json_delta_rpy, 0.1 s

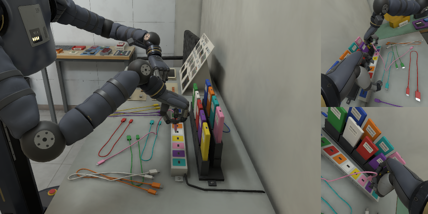R 567 -74 858, 8 -5 -100, 97 21 7, 0, tips 17 37 107, 19 51 109, 7 45 63, -10 42 56, -22 41 51. L 472 140 902, -14 -31 -94, -50 84 -20, 44, tips 15 -7 120, 15 -88 121, 6 -44 74, -10 -41 65, -21 -39 60. Base. Camera 536 -781 1265, -3 90 -44, 100 4 1

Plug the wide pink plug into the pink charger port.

{"right": {"position": {"x": 2.3, "y": -0.1, "z": -8.1}, "rotation": {"roll": 1.1, "pitch": 1.7, "yaw": -2.4}}, "left": {"position": {"x": -6.1, "y": 15.7, "z": 2.8}, "rotation": {"roll": 4.4, "pitch": -1.6, "yaw": -1.3}, "grip": 0.45}}
